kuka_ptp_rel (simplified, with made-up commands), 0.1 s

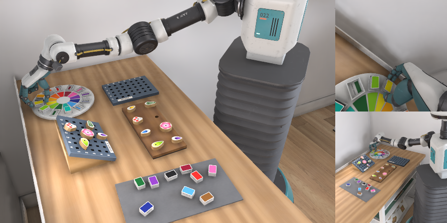R joints 51 49 38 30 -57 3, 503 -732 33, 0 0 -100, 78 -63 0, 40, tips 15 20 124, 24 75 125, 7 75 125, -10 40 60, -22 40 55. Torso joints 274. Base. Camera 1202 119 703, -74 -33 -58, -42 91 1

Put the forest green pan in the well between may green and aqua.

PTP_REL {A1 -0.26, A2 0.63, A3 2.01, A4 0.19, A5 -1.76, A6 0.73}
GRIP(40.6)
SET_little({little_x 0.0, little_y -1.6, little_z 2.8})
